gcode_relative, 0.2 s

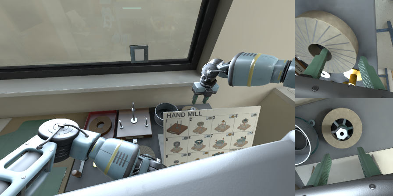R 481 -395 963, -2 -1 -100, -11 -99 1, 51. L 261 -8 823, 36 24 -90, -79 59 -17, 58. Base. Head -12 45. Camera 106 -17 1435, 69 -15 -71, -21 -98 0

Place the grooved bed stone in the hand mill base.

T2 G91 G1 X0.0 Y0.0 Z0.0 A0.3 B0.0 C0.0 S34.3
